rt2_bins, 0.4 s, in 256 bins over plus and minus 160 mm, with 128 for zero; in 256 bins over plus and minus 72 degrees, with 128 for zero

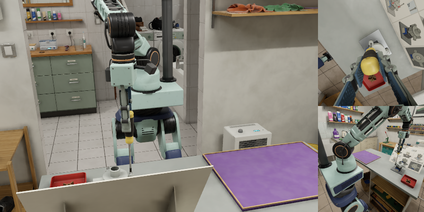R 587 -159 278, 0 0 -100, 96 -27 0, 31. Base. Camera 1452 -252 636, -92 20 -34, 22 97 -2

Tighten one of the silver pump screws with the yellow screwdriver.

0 128 129 128 128 128 47 255 128 128 128
